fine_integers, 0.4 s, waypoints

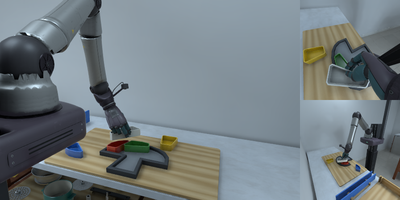R 530 20 106, 47 -9 -88, -60 -76 -24, 1, tips 15 39 124, 24 53 126, 6 56 125, -10 43 56, -22 41 51. Base. Camera -260 -448 501, 88 40 -25, 42 -91 3
53007,2044,10594,-27749,10423,-7500,84,1512,3861,12448,2404,5332,12567,645,5558,12495,-992,4301,5570,-2173,4135,5106,0,0,0

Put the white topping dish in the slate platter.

48749,-2948,10595,-24700,18783,-7810,0,1680,4815,12136,2285,4889,12361,620,5156,12316,-1005,4330,5547,-2109,4056,5196,-5,4,0
